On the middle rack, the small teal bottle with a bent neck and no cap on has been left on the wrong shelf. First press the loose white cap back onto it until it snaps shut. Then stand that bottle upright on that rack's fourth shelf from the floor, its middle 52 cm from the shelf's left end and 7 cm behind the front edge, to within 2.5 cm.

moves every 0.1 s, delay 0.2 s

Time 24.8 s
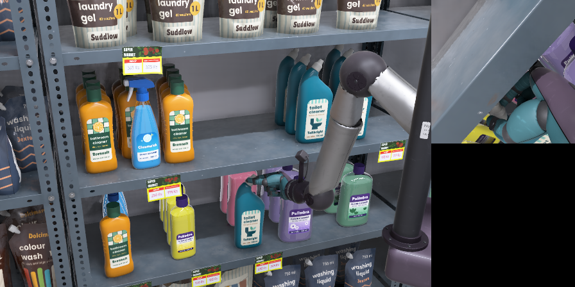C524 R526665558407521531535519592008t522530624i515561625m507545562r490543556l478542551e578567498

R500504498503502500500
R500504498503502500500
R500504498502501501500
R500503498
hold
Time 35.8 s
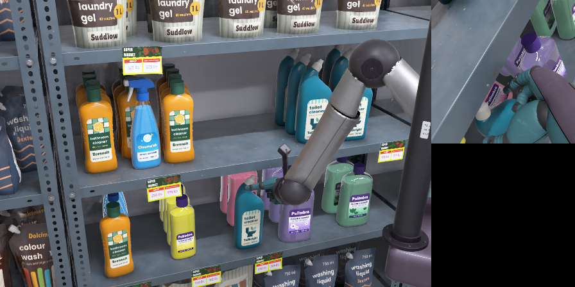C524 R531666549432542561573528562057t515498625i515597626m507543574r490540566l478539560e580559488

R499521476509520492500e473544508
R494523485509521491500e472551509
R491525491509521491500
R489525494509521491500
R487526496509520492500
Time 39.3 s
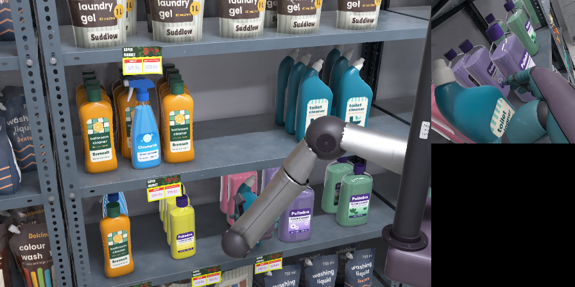C524 R526688551476534591597500526096t515488623i521606624m504607626r488607621l472603603e561601490

R497505515
hold
hold
hold
hold
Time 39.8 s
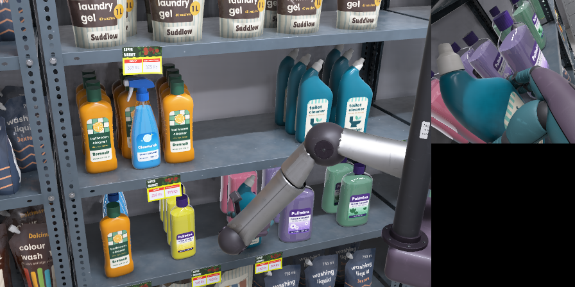C524 R524691558476534591597500526096t515488623i521606624m504607626r488607621l472603603e561606493

Rt500510501m500495499r500494500l500496502
hold
Rt500509501m500495500r500495500l500495502
Rt500507500m500494500r500494500l500495502
Rt500502500m500494500r500494500l500495502
Rm500499500r500494500l500494502
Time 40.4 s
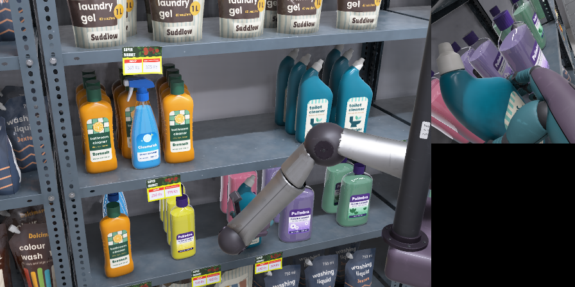C524 R524691558476534591597500526092t515497624i521607624m504601625r488600621l473595607e561606493

Rt500516501i500492503m500497501r500498501l499507497
Rt501533499i500484504m500492501r500499501
Rt502547494i499478504m500488500r500497501
Rt502545494m500487500r500494501
R502496499t502545493i500480504m500486499l500503499
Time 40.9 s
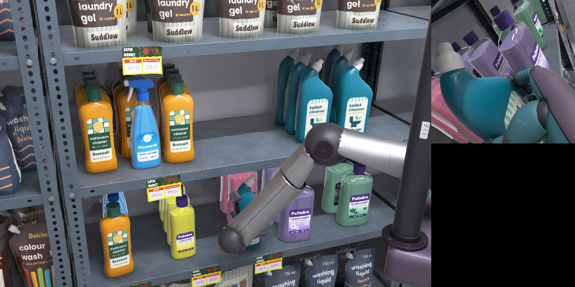C524 R524691558475534591597500526086t515500624i521603625m504599625r488598622l473593608e561606493

R503490497m500485499
R503484495
R503478494
R503479494
R503484496
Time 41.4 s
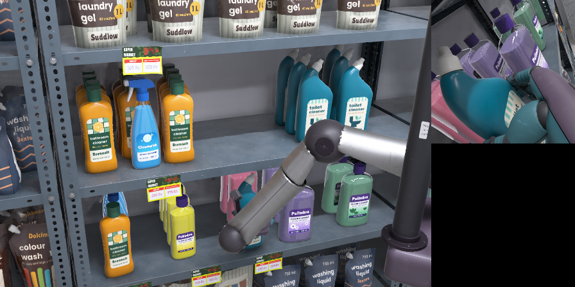C524 R524689557475534591597500526084t513502624i520603625m503600625r487598622l473597606e562604493

hold
R501495499
Rt505543494
hold
hold
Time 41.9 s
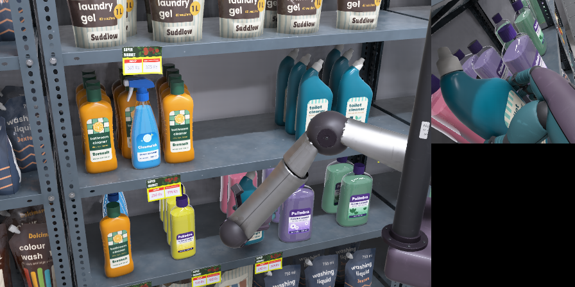C524 R525685556475534591597500526084t513502624i520603625m503600625r487598622l473597606e562599493

R509498478e497494489
R516498456e496486480
R522498436t506544494i500480504
R524496430e497483479
R522489436e500483487
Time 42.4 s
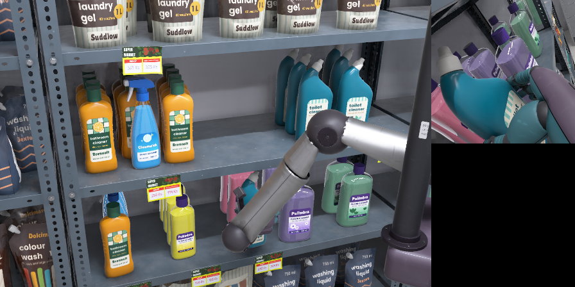C524 R527685549475534591596500526084t514502624i520603625m503600625r487598622l473597606e562598490

R520479446e504477492
R514462462
R510446477
R506433489
R504426496
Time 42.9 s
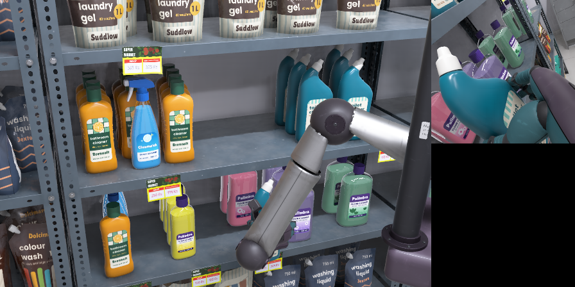C524 R534678528475534591596500526085t515501624i520603625m503599625r487598622l473597606e562589484

R503423499
R503422500
R503421500
R502422500
R502422500e536455490
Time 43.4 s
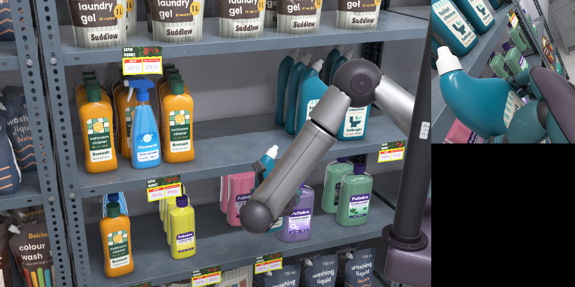C524 R535650526475534591596500526085t515501624i520603625m503599625r487598622l473597606e571568484

R502422500t504544493i500481504m501484500
R502425502
R500429506
R497440517
R493452528
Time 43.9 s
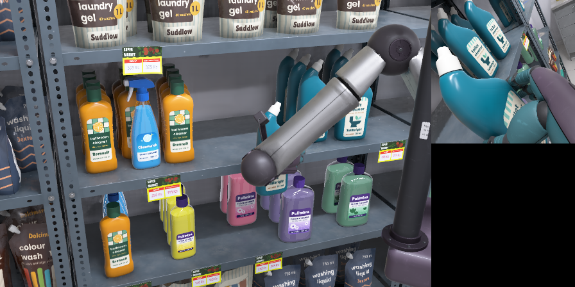C524 R535621526475535591596500526085t515501624i520603625m503599625r487597622l473597606e586550481

R488468543
R484481555
R481491561
R481498562
R484502555
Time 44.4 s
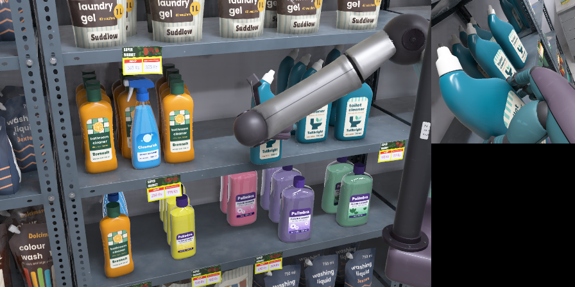C524 R531607540476535591597500526085t514501624i520603625m503599625r487597622l473597606e592546482

R487506544
R492508530
R495510518
R498511509
R500511503
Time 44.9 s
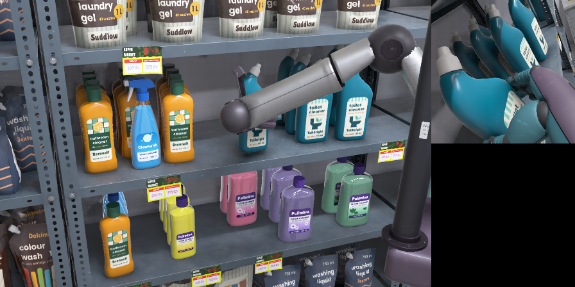C524 R525608559476534591597500526085t514501624i520603625m503599625r487597622l473597606e588552490

R501508500
R501506499
hold
Ri499482504
hold
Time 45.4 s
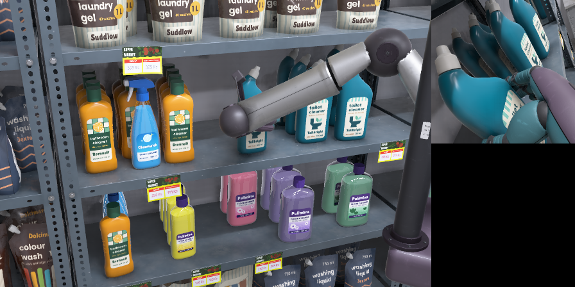C524 R524611560476534591597500526085t517501624i522603625m504599625r488597622l473597606e586554491

hold
R501505500t500523499i499491502m500492500r500497500
Rt499500500i499500500m500499500r500500501
Rt500498500i500501500m500502500r500502500l500502499
Rt500497500m499504500r500504500l500504498
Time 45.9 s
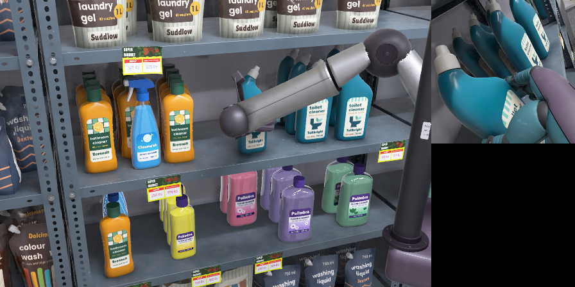C524 R524611560476534591597499526086t517501624i522604625m505599625r488597622l473597606e586555491

Rt499489499m499507500r500508500l500508496
R502501500t498487497i499502499r500507500
Rt498491498m500503500l499504498
Rt499499500i499503499
hold
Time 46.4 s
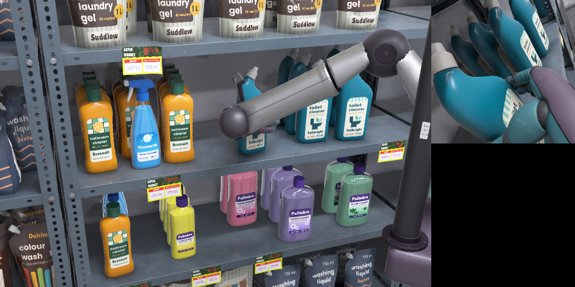C524 R524612560476534591597500526096t516486622i521604625m504606625r488606622l473603603e586555492

Rt500502501i500503499
hold
hold
Ri500499500
hold
Ri500499500
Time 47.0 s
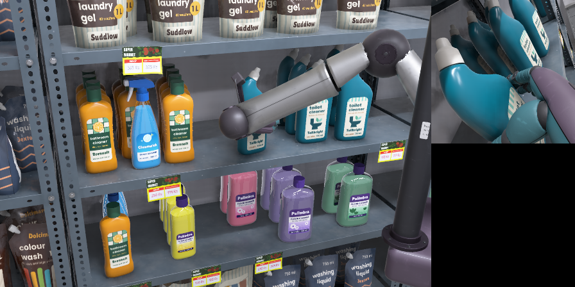C524 R524612560475534591597500526096t515487623i521607624m504607625r488606622l472604602e586555492

hold
R503497493
R506493482
R510488468
R513483457e511481480
R516479448
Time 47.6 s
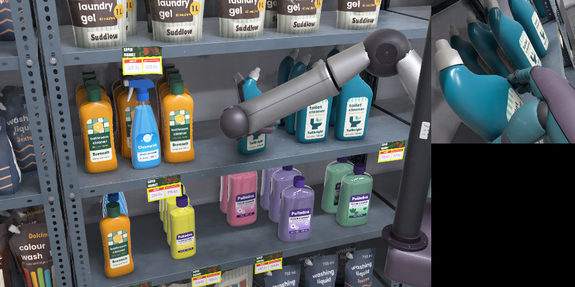C524 R525612559475534591597500526096t515488623i521606624m504607625r488606622l472604602e586554491

R518476440
R520474434
R521473430
R518477440500500500500
R512485460
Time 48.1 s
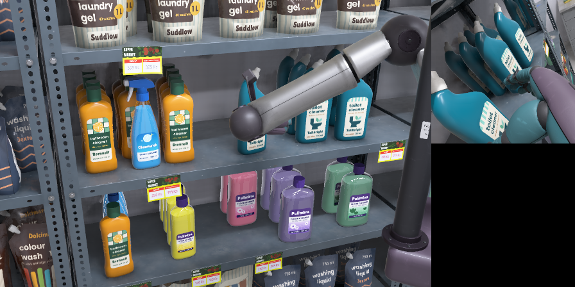C524 R530604539475534591596500526096t515488623i521606624m504607625r488606622l472604602e592546483

hold
hold
R502499499
hold
hold
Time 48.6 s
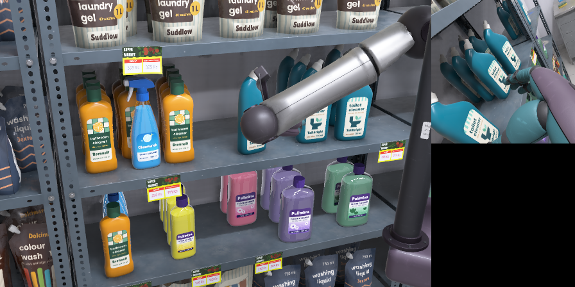C524 R534599524475534591596500527096t515488623i521606624m504607625r488606622l472604602e596541477

hold
hold
hold
hold
hold
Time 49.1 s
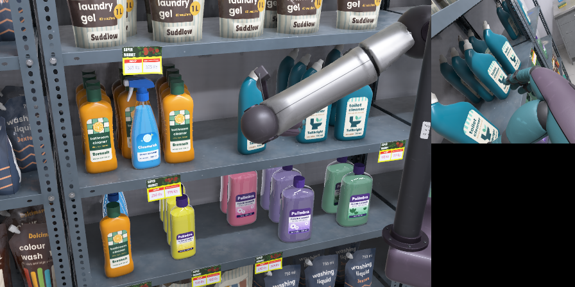C524 R534599524475534591596500526096t515488623i521606624m504607625r488606622l472604602e596541477

hold
hold
hold
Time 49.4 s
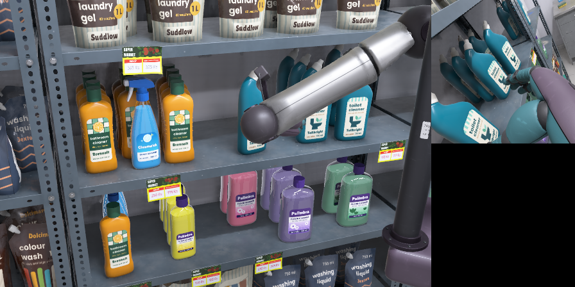C524 R534599524475534591596500526096t515488623i521606624m504607625r488606622l472604602e596541477

hold
hold
hold
hold
hold
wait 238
done
